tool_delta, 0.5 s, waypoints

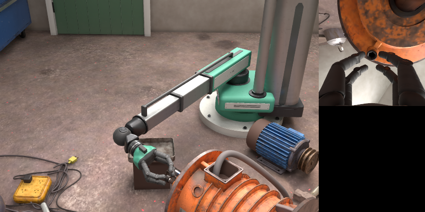R 18 884 1009, 68 18 -71, 73 -26 63, 30, tips 19 -22 146, 18 23 146, -18 17 145, -18 -18 145. Camera 1184, 0 51 86, 100 1 0

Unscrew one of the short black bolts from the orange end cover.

R507486499504504599499t500500500i500499501m500504501r500495502
